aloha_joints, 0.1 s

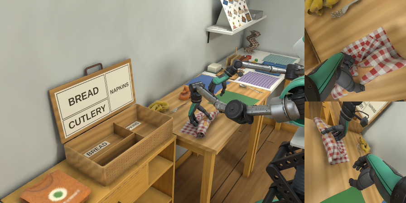R joints 55 47 -49 89 74 -61 -18, 576 -190 909, 2 1 -100, 69 72 3, 35, tips 15 22 124, 21 72 125, 4 72 125, -13 72 121, -27 75 109. L joints 64 0 -43 43 38 -97 38, 547 36 834, -66 -11 -75, -74 -13 66, 63, tips 16 2 124, 21 -76 125, 4 -75 126, -13 -72 122, -28 -70 110. Torso joints 272. Base. Camera -87 1342 1712, 54 -70 -46, -80 -61 0
[1.115, -0.007, -0.751, 0.755, 0.664, -1.685, 0.671, 0.65, 0.016, 0.002, 0.124, 0.021, -0.076, 0.125, 0.004, -0.075, 0.126, -0.013, -0.072, 0.122, -0.028, -0.070, 0.110, 0.967, 0.822, -0.853, 1.553, 1.298, -1.064, -0.314, 0.37, 0.015, 0.022, 0.124, 0.021, 0.072, 0.125, 0.004, 0.072, 0.125, -0.013, 0.072, 0.121, -0.027, 0.075, 0.109, 0.272, 0.000, 0.000, 0.000]

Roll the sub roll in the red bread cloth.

[1.199, -0.085, -0.734, 0.512, 0.717, -1.706, 0.527, 0.49, 0.015, -0.010, 0.125, 0.021, -0.071, 0.125, 0.004, -0.071, 0.125, -0.013, -0.072, 0.122, -0.028, -0.070, 0.110, 0.968, 0.822, -0.853, 1.551, 1.299, -1.065, -0.315, 0.37, 0.015, 0.021, 0.125, 0.021, 0.072, 0.125, 0.004, 0.072, 0.125, -0.013, 0.072, 0.121, -0.028, 0.074, 0.109, 0.272, 0.000, 0.000, 0.000]
